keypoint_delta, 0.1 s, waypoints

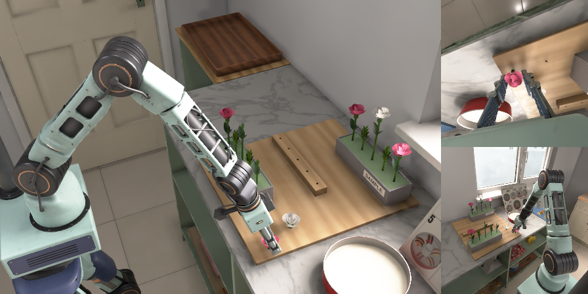R 75 1000 809, 31 94 10, -29 0 96, 39. Base. Camera 1042, -4 64 77, 100 6 0

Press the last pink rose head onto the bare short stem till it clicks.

R499501500499500504502500495 B501500500
